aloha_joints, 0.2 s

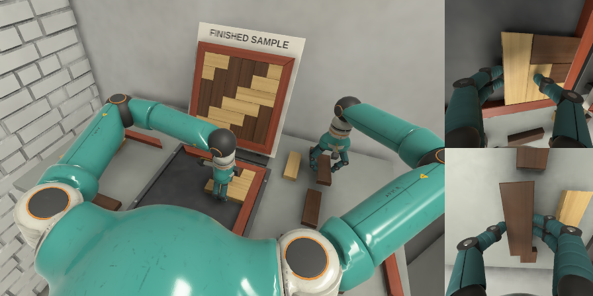R joints 121 82 -100 90 106 -79 -56, 546 -359 50, 0 -1 -100, 7 100 -1, 39, tips 0 -28 145, 12 29 146, -12 29 146. L joints 115 34 -75 116 -99 90 97, 399 -46 35, 23 -4 -97, 96 -17 23, 49, tips 0 33 146, 12 -33 147, -12 -33 147. Torso joints 402. Base. Camera -137 -122 680, 74 13 -66, 20 -98 3
[2.009, 0.596, -1.306, 2.025, -1.735, 1.570, 1.691, 0.39, 0.000, 0.033, 0.146, 0.012, -0.033, 0.147, -0.012, -0.033, 0.147, 2.107, 1.432, -1.740, 1.562, 1.854, -1.382, -0.980, 0.31, 0.000, -0.028, 0.145, 0.012, 0.029, 0.146, -0.012, 0.029, 0.146, 0.402, 0.000, 0.000, 0.000]

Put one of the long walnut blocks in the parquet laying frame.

[2.011, 0.596, -1.303, 2.028, -1.734, 1.572, 1.694, 0.41, 0.000, 0.034, 0.146, 0.012, -0.034, 0.147, -0.012, -0.034, 0.147, 2.111, 1.433, -1.738, 1.565, 1.855, -1.387, -0.977, 0.19, 0.000, -0.012, 0.140, 0.012, 0.016, 0.143, -0.012, 0.015, 0.143, 0.402, 0.000, 0.000, 0.000]
